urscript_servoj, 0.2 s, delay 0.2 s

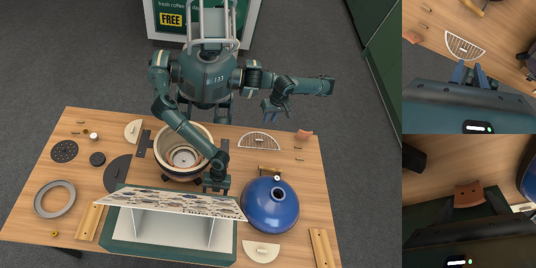R joints 106 -13 -121 57 -76 62 68, 572 96 826, 34 0 -94, 1 100 1, 75. L joints 139 80 -99 133 -56 111 -106, 256 303 1001, 2 0 -100, 25 -97 0, 24. Torso joints 257. Base. Camera 963 19 1879, -56 -1 -83, -10 99 5
servoj([1.8545, -0.2183, -2.1185, 0.9999, -1.3200, 1.0862, 1.1909]) # right
rq_move(81) # right
servoj([2.4306, 1.3959, -1.7229, 2.3271, -0.9721, 1.9458, -1.8470]) # left
rq_move(198) # left
set_torso([0.257])
set_base([0.000, 0.000, 0.0000])

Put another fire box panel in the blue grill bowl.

servoj([1.8627, -0.2163, -2.1135, 1.0021, -1.3163, 1.0933, 1.1886]) # right
rq_move(106) # right
set_base([0.000, 0.000, -0.0004])
